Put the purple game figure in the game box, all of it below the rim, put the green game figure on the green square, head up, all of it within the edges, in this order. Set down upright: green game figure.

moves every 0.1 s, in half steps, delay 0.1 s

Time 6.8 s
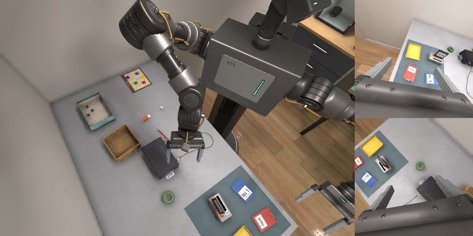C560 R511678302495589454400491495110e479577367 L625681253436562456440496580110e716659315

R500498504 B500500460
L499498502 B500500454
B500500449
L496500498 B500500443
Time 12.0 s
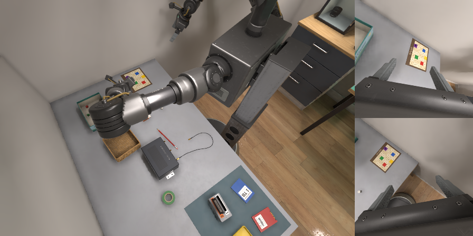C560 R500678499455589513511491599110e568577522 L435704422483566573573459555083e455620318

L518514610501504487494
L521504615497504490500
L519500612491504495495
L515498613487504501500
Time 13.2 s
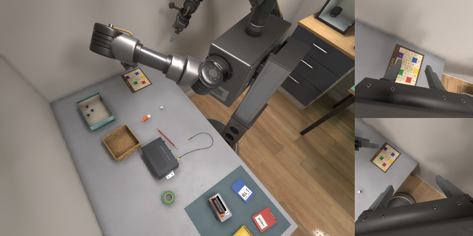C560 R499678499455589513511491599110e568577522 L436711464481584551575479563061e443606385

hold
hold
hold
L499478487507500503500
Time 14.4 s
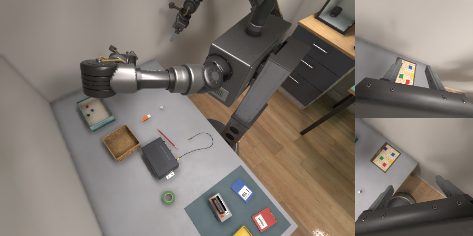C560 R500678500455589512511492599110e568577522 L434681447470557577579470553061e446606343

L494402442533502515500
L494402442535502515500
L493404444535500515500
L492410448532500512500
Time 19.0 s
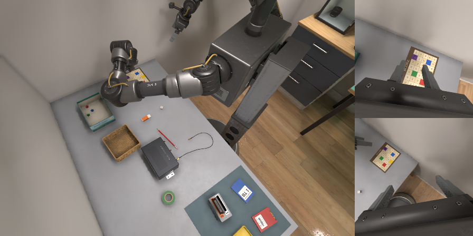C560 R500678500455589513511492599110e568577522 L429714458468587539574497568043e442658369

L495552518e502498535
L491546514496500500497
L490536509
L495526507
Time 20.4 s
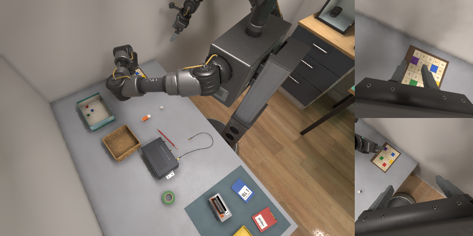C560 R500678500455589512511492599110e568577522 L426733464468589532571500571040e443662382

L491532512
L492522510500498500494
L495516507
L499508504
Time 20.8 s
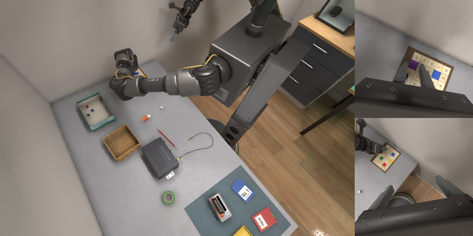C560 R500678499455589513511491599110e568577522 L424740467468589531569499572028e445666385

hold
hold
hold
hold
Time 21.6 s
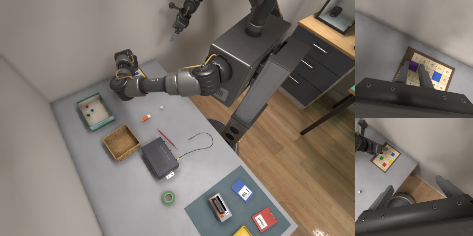C560 R500678500455589512511492599110e568577522 L424741468467589532569499573023e445667384

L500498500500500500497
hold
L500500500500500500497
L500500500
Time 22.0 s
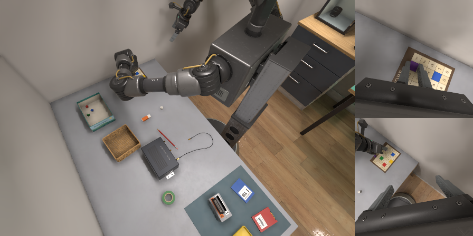C560 R500678500455589512511492599110e568577522 L424741468467589532569499573017e445666385

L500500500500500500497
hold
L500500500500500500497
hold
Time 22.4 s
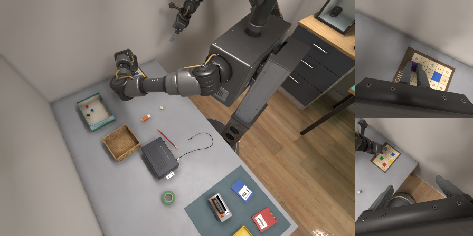C560 R500678500455589512511492599110e568577522 L424741468468589532569499573011e445666385

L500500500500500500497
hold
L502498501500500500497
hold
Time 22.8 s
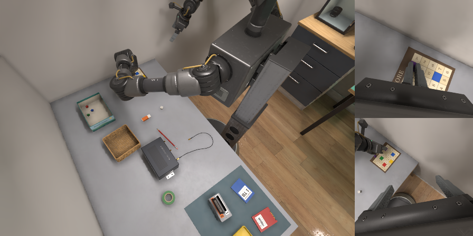C560 R500678500455589512511492599110e568577522 L424741468468589532569499573000e445666385

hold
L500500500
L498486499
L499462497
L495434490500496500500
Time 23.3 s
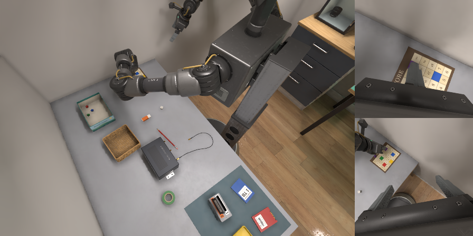C560 R500678500455589512511492599110e568577522 L424740468468589532569499573000e445666385

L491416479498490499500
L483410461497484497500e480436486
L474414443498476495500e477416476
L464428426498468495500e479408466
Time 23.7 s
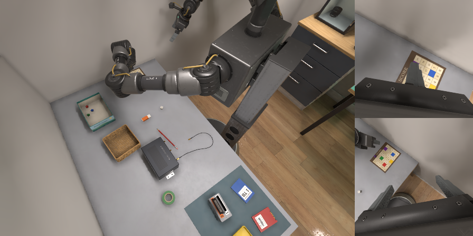C560 R500678500455589512511492599110e568577522 L422724464466589530564499576000e442657383

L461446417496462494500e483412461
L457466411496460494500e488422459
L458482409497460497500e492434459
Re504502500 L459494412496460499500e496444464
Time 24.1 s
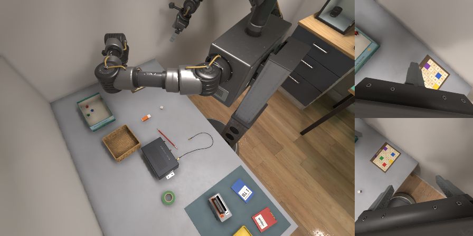C560 R500678499455589512511492599110e568577522 L414713448463591520544498590000e439640375

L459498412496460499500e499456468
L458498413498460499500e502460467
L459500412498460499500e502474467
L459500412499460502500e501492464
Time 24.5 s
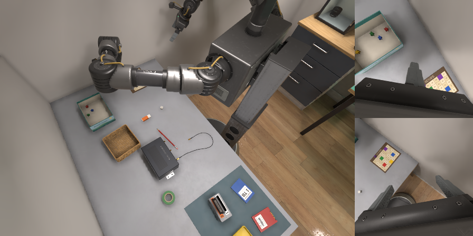C560 R500677500455589512511492599110e568577522 L406712430460592508517499599000e438630367

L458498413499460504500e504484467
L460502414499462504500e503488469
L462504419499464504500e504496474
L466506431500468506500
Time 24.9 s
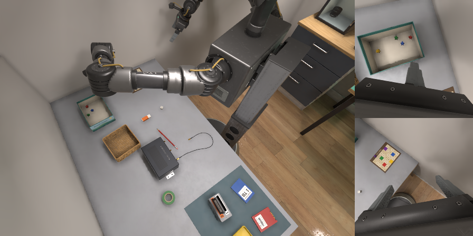C560 R500678499455589512511492599110e568577522 L397712412458591496489500599000e439627360

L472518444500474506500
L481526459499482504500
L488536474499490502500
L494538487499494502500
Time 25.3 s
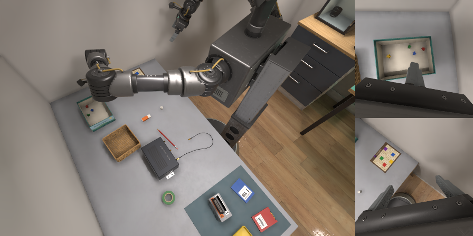C560 R500677499455589513511491599110e568577522 L391715400457590488471499596000e439629356

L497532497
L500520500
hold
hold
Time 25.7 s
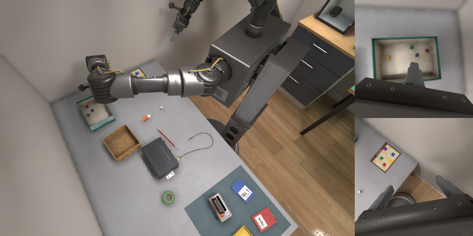C560 R500678500455589512511492599110e568577522 L390722398457589486468499595000e439633357

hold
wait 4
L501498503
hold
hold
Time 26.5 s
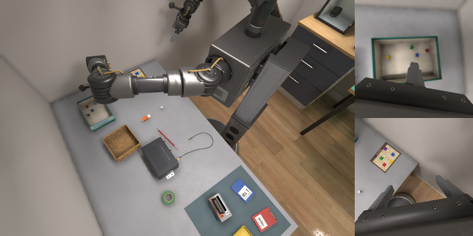C560 R500678499455589512511492599110e568577522 L390722398457589486468499595000e439633357

L500500500
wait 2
L514482514499508497507
L530464528498518493509
L545446545499528491500
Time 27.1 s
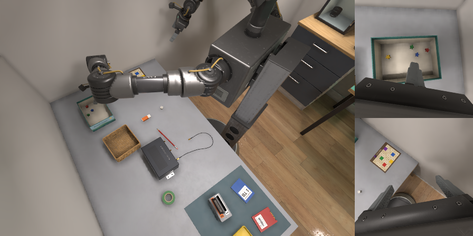C560 R499678499455589512511491599110e568577522 L391721399457589487470500595001e439632357

L553442552497534490503e502454507
L558448556497538490500e501452513
L559460559497538490504e502450522
L560478557497538490500e502466522
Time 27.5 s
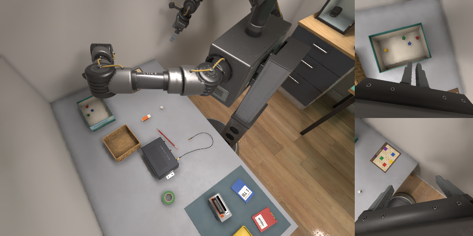C560 R500677499455589512511492599110e568577522 L401710410461592495492502600011e439624358

L558486561499538491503e501478526
L560496557499538491500
L559502559500538494504
L559512559500540494500
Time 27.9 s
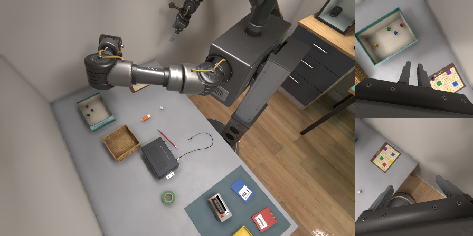C560 R500677500455589512511492599110e568577522 L413707421466594504519503598018e440619363

L559520559500540494503
L557534558501538496500
L556546555503536497504
L552554550503534497500
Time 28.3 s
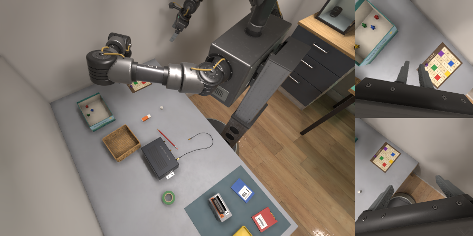C560 R500678500455589512511492599110e568577522 L425711433471595513546502589025e439621369

L544552542503530499504e499528532
L530550533503522499500
L520548527503514499503
L508550518501508498500
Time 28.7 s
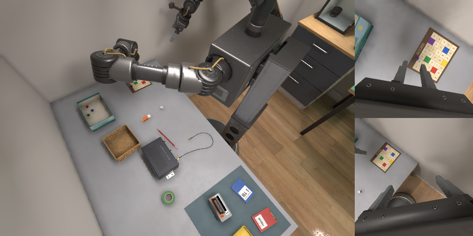C560 R500678499455589512511491599110e568577522 L434721442476595519563500577033e439627376

L499546513500504500504
L495536507
L497526503
L497514501
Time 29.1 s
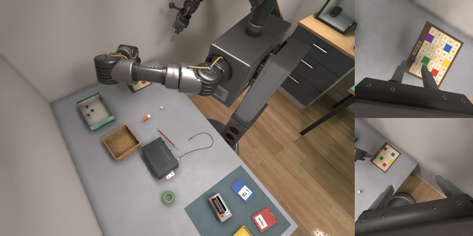C560 R500678500455589512511492599110e568577522 L435731445477595520566500575040e439634380

hold
hold
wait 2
L497514503500502500497
L493528506500504500500
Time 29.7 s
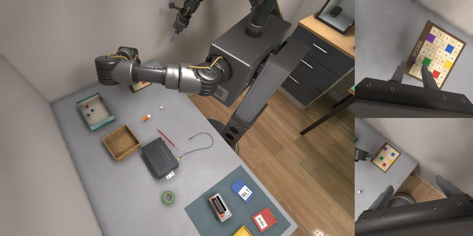C560 R500678500455589512511492599110e568577522 L435733446477595520566500575040e439635380

L493534506500504500500
L495530507500502500497
L496522505
L497516503502500501497
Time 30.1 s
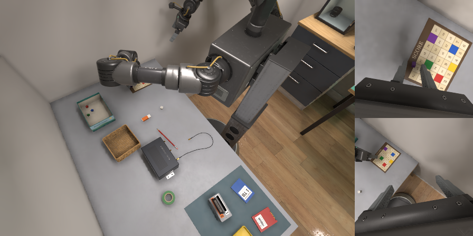C560 R500678500455589512511492599110e568577522 L433739447478595521568500574035e439639381

L497508501
L500502500500500500497
L500500500
hold
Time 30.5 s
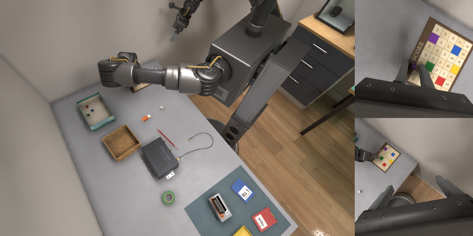C560 R500678499455589512511492599110e568577522 L433741447478595521568500574029e439641382

hold
L500500500500500500497
hold
L500500500500500500497
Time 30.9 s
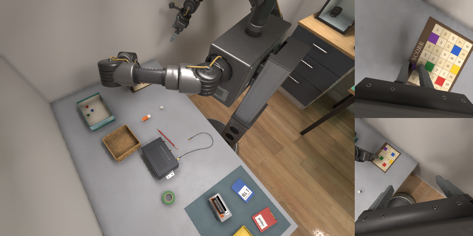C560 R500678500455589512511492599110e568577522 L433741447478595521568500574026e439641382

hold
L502500501500500500497
hold
L501498498500500500497
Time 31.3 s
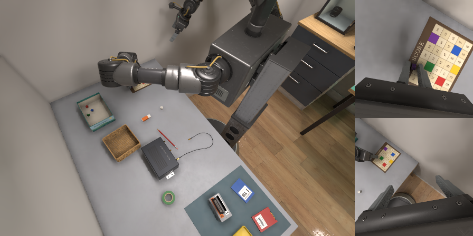C560 R500678500455589512511492599110e568577522 L433741447478595521568500574020e439641382

hold
L500500500500500500497
hold
L500500500500500500497
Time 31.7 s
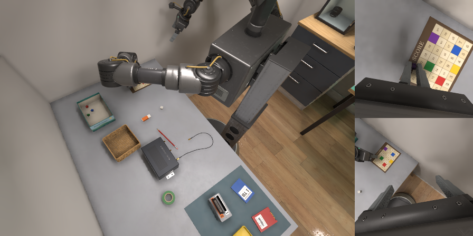C560 R500678499455589512511492599110e568577522 L433741447478595521568500574014e439641382

hold
L500498500500500500497
hold
hold
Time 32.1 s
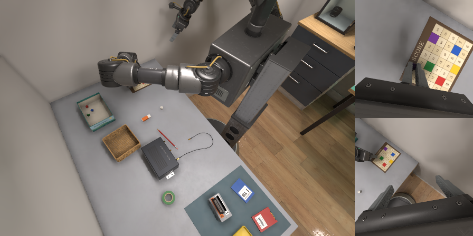C560 R500678499455589512511492599110e568577522 L433741447478595521568500574009e439641382

hold
L500486500
L499462497e497470492
L494434493500498500500e495452485
L487416484500494500500e497444475
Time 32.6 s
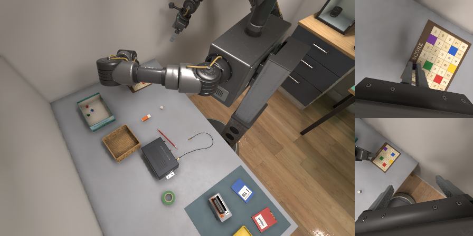C560 R499678500455589512511492599110e568577522 L433736447478595521568500574009e439638381

L475410471500490500500e497444463
L460416453498486499500e499448446
L445430441499482497500e501456441
L437446429499478497500
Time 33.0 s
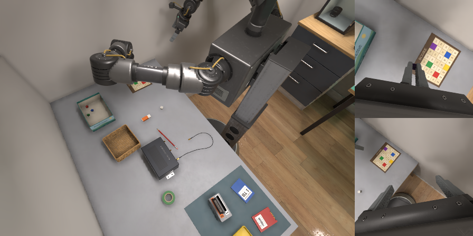C560 R500678500455589512511492599110e568577522 L426718440476595519562500579009e438627373

L431464422498474499500
L427480421500474500500
L424492418500474500500
L424498418499474502500
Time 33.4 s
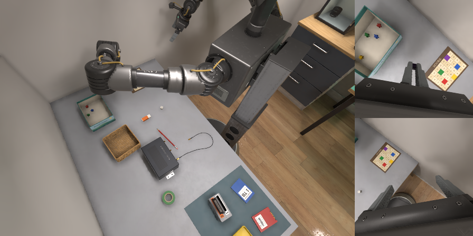C560 R500678500455589512511492599110e568577522 L412712424474595515547499588009e439623360

L426502418499472502500e506500462
L429504422499474502500
L437508429499476502500
L446518439499480502500
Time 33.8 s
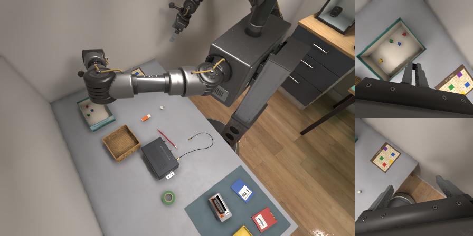C560 R500678499455589512511492599110e568577522 L397712408471595509530500595009e441624351

L459528455499486502500
L475538471500490500500
L488536487
L495530496
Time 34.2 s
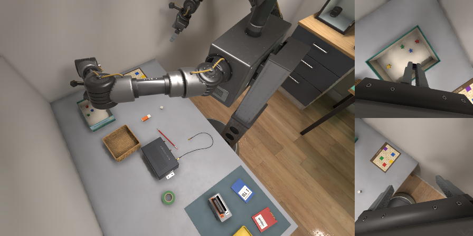C560 R500678499455589512511491599110e568577522 L390719399471595506520500598009e441627348

L498518499
L500508500
hold
hold
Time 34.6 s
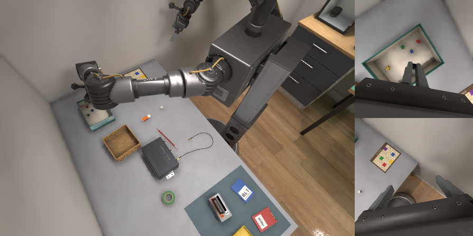C560 R500678499455589512511492599110e568577522 L389722399470595506520500598009e441630349

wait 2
L500522500
L501546498501498503500
L503560499
L501562498
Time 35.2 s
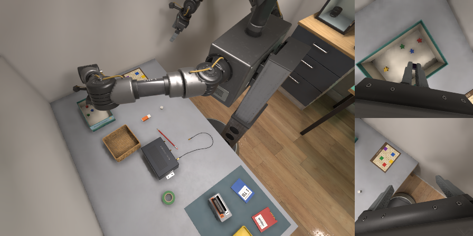C560 R500678500455589512511492599110e568577522 L389728399470595506520500598009e440632349

L500554500
L502544501
L501530503
L500520500
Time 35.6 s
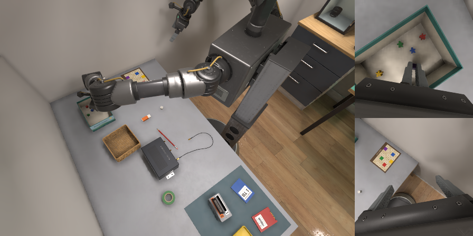C560 R500678499455589512511492599110e568577522 L389739399469595506520500598009e440638352

L500510500
L501504498500500500512
hold
hold
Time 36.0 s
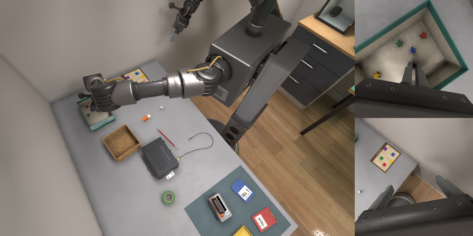C560 R500678499455589512511492599110e568577522 L389741399469595507520500598015e440640352

hold
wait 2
L500472500e499478497
L498446499500498500500
L493426497500488500500
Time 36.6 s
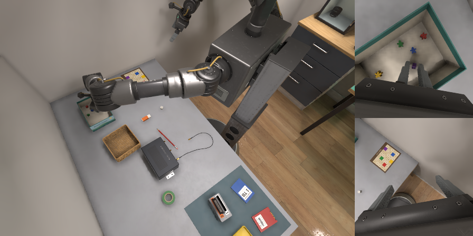C560 R499678499455589512511492599110e568577522 L389737399469595507520500598021e440639352

L488430491499478497500
L483452489499468497500
L477478487498462499500
L473494486498460499500
